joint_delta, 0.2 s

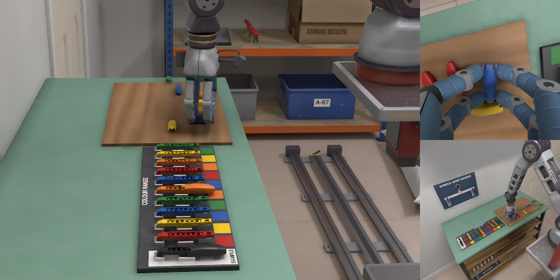R joints -8 35 126 0 19 -69, 702 63 47, 0 0 -100, 22 98 0, 13, tips 19 -14 146, 18 15 146, -18 14 147, -18 -14 146. Torso joints 434. Base. Camera 798 1325 511, -8 -92 -38, -100 8 2

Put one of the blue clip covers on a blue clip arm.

R491493498500509548487t500504499i500495498m500496499r500504499 B500500500
